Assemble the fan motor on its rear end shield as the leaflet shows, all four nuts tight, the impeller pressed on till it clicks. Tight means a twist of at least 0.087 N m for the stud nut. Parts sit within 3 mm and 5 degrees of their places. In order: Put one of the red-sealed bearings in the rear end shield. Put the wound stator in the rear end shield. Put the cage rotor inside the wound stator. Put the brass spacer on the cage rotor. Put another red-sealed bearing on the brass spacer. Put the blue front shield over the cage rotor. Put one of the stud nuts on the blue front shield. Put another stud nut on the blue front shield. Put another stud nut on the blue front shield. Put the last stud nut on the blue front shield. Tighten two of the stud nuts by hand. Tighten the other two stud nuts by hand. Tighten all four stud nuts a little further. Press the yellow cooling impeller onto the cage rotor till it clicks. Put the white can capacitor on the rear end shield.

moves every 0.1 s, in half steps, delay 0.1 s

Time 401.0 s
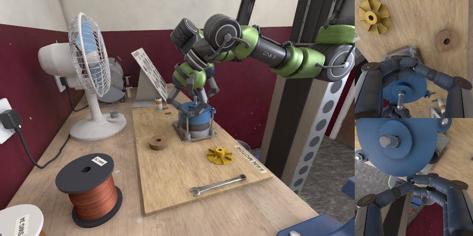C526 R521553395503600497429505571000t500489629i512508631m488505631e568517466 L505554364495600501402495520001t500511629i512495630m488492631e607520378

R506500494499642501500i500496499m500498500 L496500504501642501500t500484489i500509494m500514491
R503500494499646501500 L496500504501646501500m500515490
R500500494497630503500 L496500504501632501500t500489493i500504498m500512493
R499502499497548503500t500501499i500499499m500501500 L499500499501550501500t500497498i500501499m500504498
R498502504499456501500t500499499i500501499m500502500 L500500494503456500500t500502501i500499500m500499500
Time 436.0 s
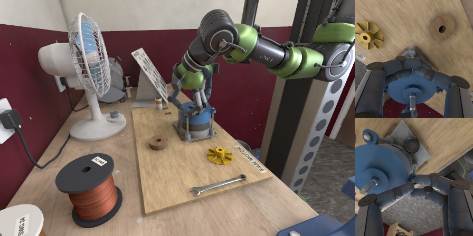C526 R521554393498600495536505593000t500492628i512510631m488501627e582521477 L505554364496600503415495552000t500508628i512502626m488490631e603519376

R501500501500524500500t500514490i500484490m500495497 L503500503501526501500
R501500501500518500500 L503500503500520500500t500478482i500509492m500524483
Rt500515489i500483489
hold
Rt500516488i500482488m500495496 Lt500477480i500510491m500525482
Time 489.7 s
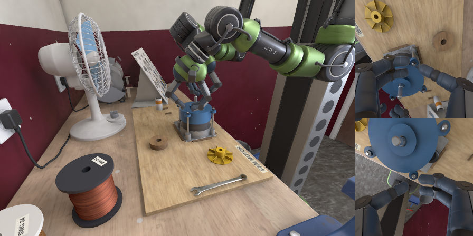C526 R521549394504600498423505563016t500483630i512516631m488516631e566516464 L506549364495600500401495510015t500517629i512484630m488484630e607520378

R501502501497512500500t500501499i500499499m500499499 L501500501500502500500t500499500i500501500
R503506500497542500500t500505497i500496498m500496498 L500506500500510500500t500495497i500504498m500503498
R504510502497572500500t500502499i500499499m500498499 L500510500500518500500t500499500i500501500m500501500
R506514500499590501500t500505497i500496498m500496498 L499512501500522500500t500494497i500504498m500505498
R506514500499596501500t500498502i500501501m500501501 L500512503500524500500t500502501i500499501m500500501
R506514497499596501500t500498502 L501514501500524500500t500502501
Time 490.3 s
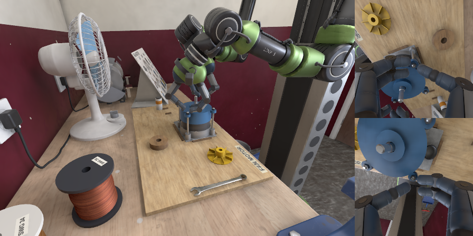C526 R521551394503600496449505586010t500486628i512514629m488513629e572519469 L505551364495600501402495518010t500514628i512487630m488486629e607520378

R504512496499584501500 L501514501500520500500
R503506497499554501500 L501508501500514500500
R501502499
hold
hold
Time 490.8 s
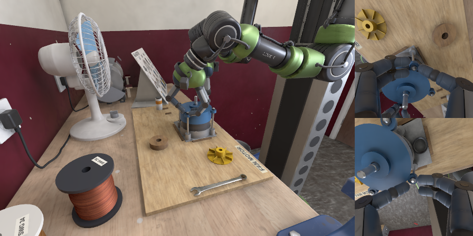C526 R522553393500600495499505600013t500484630i512514630m488514630e579521475 L505553364495600501405495531013t500516629i512486630m488486630e606520377

hold
R504502502t500503500i500498500m500498500 L501502501t500498500i500502500m500502500
R504504502t500503498i500498499m500498499 L503504500t500497499i500502499m500502499
Rt500512492i500491495m500491495 Lt500488493i500509496m500509496
R501502501t500505500i500495500m500495500 Lt500496500i500505500m500504500
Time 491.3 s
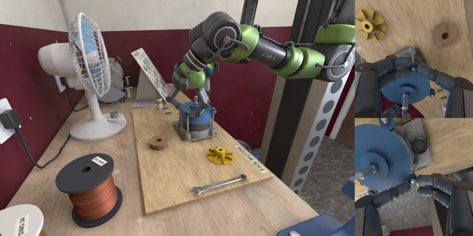C526 R522554393500600494499506600009t500487629i512513630m488513630e579521475 L505554364495600501405495531009t500514629i512487630m488487630e606520377

L501500501t500497502m500503501
Rt500496503i500503502m500498502 Lt500504503i500502502m500498502
Rm500496501 Li500504501
Rt500502499i500498499m500498499 Lt500495497i500504498m500505498
Rt500507497i500494498m500497498 Lt500492496
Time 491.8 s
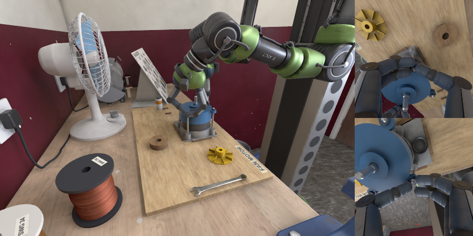C526 R522554393500600494499506600003t500488629i512512630m488506630e579521475 L505554364495600501405495531003t500512629i512494630m488489630e606520377

Rt500504499i500496499m500501499 Lt500493497m500505498
Rm500501500 Lm500505498
Rt500503499i500497499m500501500 Lt500495498i500501500
Lt500495497i500501499m500506497
R501500501t500504498i500496498m500499499 Lt500494497i500502499m500507497
Lm500508496
R501500501500504500500t500505498i500495498m500498500 L501500501500502500500t500493496i500502499
R501500501500516500500t500505497 L501500501500514500500t500492496i500502499
R501500501500530500500t500506497m500498500 L501500501500530500500t500492495i500502499m500509495
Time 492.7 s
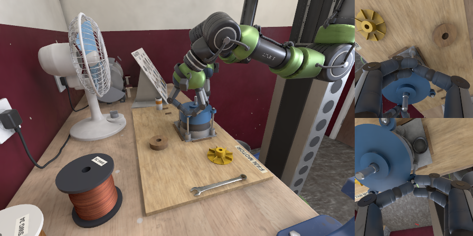C526 R522554393500600494499506600000t500491628i512510630m488505628e579521475 L505554364495600501405495531000t500508628i512497628m488490631e606520377

R501500499500540500500t500507496i500493497m500498499 L501500501500540500500t500491495i500503499
R501500499500542500500m500498499 L500500503500544500500m500510495
R500500500497532500500t500507496i500492496m500498499 L501500501500532500500t500490494
Rt500508495i500491495 L501500501i500503498m500511494
Rm500497499 Lt500489493m500512494
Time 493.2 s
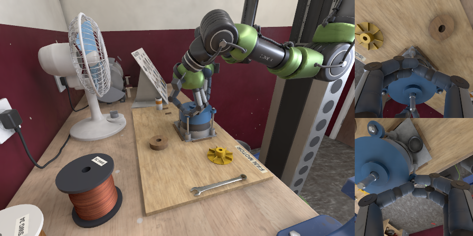C526 R522554393499600495524506597000t500492628i512510631m488503628e581521477 L505554364496600503416495553000t500508628i512499628m488490631e603519376

R501500501500502500500t500509495i500490495
Lt500488492i500504498m500513493
Rt500510494i500489494m500497498
R500500503500506500500 L503500503500510500500
R500502503500514500500t500511493i500487493m500496498 L503500503500524500500t500487491i500505497m500514492
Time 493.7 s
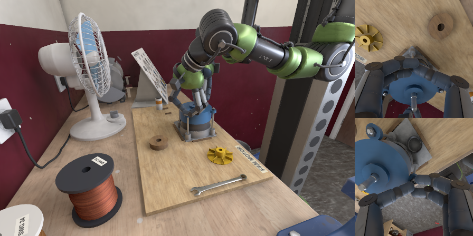C526 R522554393499600494527506596000t500492628i512510631m488501628e582521477 L505554364496600503417495556000t500508628i512500627m488490631e603519375

R501502501500520500500 L501500501500536500500
R501502501500524500500 L500500503500544500500t500486490m500515491
R501502501500522500500t500512492i500486492m500496497 L501500504500538500500
L503500503501524501500t500485489i500505496m500516490
Rt500513491i500485491
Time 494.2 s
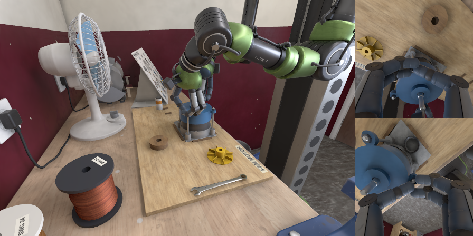C526 R522554393498600494540506592000t500492628i512511631m488500627e582521477 L504554364497600503433495574000t500507628i512500627m488489631e599518374

L504500502500504500500t500484488i500506495m500517489
Rt500514490i500484490m500495496
hold
R501502504500502500500 L506500503500504500500t500483487i500507495m500518488
R500502503500506500500t500515489i500483489m500494496 L504500504500516500500
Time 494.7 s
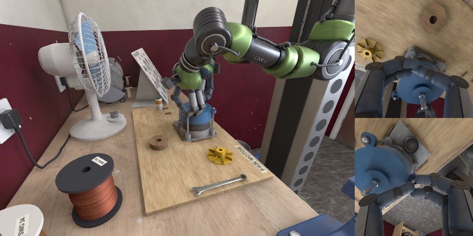C526 R522554392498600494541506591000t500492628i512511631m488500627e582521477 L504554364497600504436495576000t500507628i512500627m488489631e598518373

R500502503500508500500 L503500503500530500500
R500500503500510500500 L504500504501540499500t500482486i500508494m500520487
R500500503500512500500t500516488i500482488m500494495 L504500504501544499500
L504500504500532500500
Lt500481485i500509493m500521486
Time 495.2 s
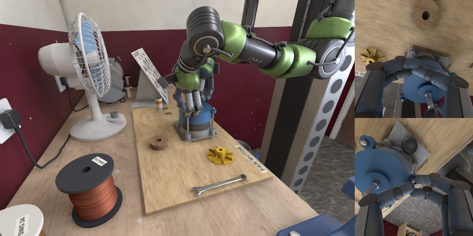C526 R522554392498600495546506588000t500492628i512511631m488500627e583521477 L504554365498600505455495589000t500507628i512501627m488490631e595517372

Rt500517487i500481487m500493495 L506500503500506500500
hold
Rt500518486i500480486m500492494 Lt500480484i500510493
Lt500480483m500522485
R501498501500500500500t500519485i500479485 L501498501
Lt500479482i500510492m500523484
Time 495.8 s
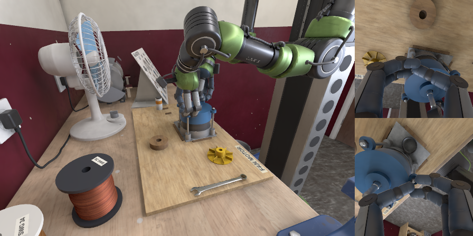C526 R522554392498600495547506588000t500492628i512511631m488499627e583521477 L504554365498600505459495591000t500506628i512502627m488490631e593516372

Rt500520484i500478485m500491493
Li500511491m500524483
Rt500520484i500476484 Lt500487490i500511493m500520487
Lm500520487
Rt500521483i500476483m500490492 Li500512494
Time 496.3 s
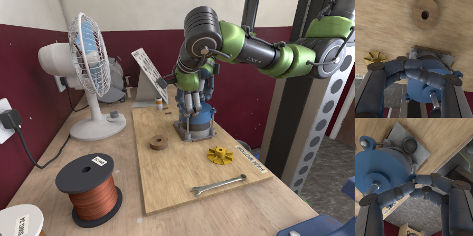C526 R522554392498600495547505588000t500493628i512511631m488499627e583521477 L504554364498600505459495591000t500496621i512503624m488495629e593516371

Rt500513490i500484490m500494495 Lt500490491i500511494m500519487
Rt500502499i500497499m500499500 Lt500498498i500503499m500511492
Rt500499500i500501500m500501500 Lt500511505i500491503m500499498
Rt500497500i500503500m500503500 Lt500518507i500485505m500493500
Rt500496500i500504500m500503499 Lt500517507
Rm500506500 Li500487505
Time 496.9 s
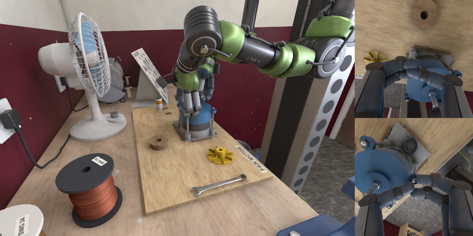C526 R522554392498600495547505588000t500492628i512512631m488500628e582521477 L504554364498600505459495591000t500499622i512501625m488493630e593516371

Rt500497501i500499500m500509502 Lt500509505m500497501
Rm500509503
Rt500495501i500501499m500509502 L504498502t500504501i500496501m500497501
R503498503500502500500m500507502 L508496503m500497500
R503496506501502501500 L511494503
